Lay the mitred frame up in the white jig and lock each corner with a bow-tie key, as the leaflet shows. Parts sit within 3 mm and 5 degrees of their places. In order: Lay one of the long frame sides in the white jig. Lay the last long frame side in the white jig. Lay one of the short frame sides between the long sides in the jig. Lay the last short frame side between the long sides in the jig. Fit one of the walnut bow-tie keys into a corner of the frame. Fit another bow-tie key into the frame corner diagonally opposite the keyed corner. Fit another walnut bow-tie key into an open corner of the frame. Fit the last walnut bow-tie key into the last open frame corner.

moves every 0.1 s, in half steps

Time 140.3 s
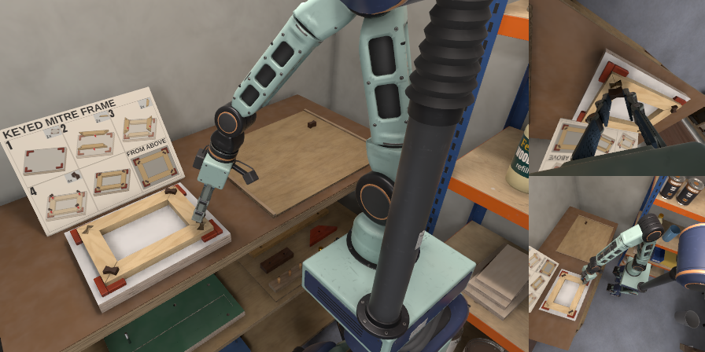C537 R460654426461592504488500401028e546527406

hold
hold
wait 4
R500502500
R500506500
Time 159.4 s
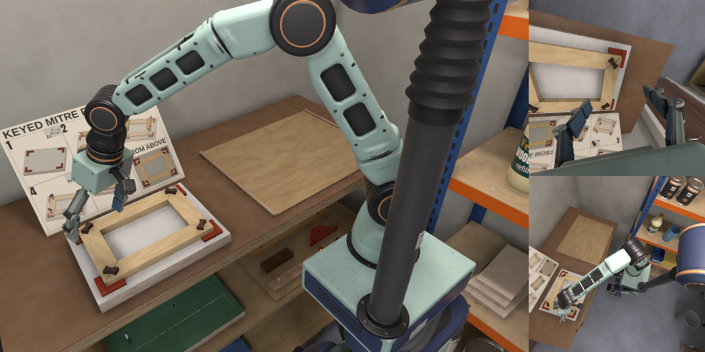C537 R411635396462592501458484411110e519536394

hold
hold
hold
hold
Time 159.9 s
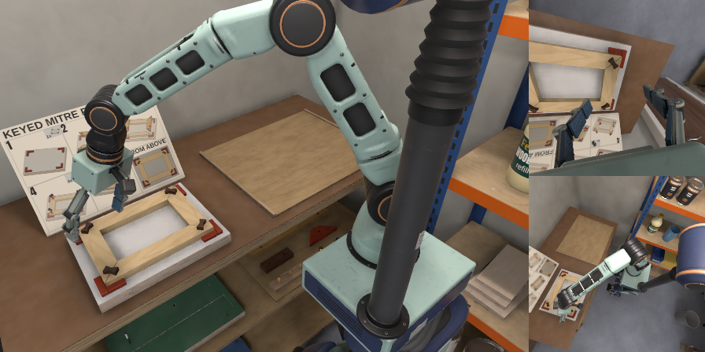C537 R411635397462592501458484411110e519536394

done
